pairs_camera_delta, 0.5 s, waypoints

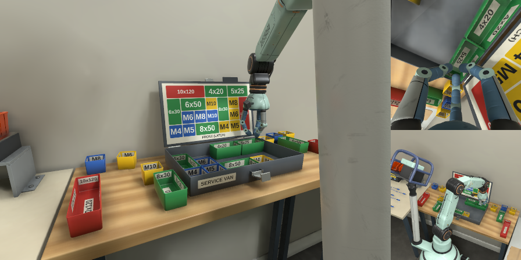R 225 10 737, -2 97 23, -39 -22 90, 16, tips 0 -16 147, 13 8 146, -14 8 147. Base. Camera 268, 0 -97 -23

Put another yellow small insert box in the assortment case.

position x=+112 y=-17 z=+75 rotation rx=-0.1 ry=+2.3 rz=-0.2 grip=+1 index index_x=+1 index_y=+0 index_z=+0 middle middle_x=+0 middle_y=+0 middle_z=+0 | base forward=+0 left=+0 turn_left=+0.0
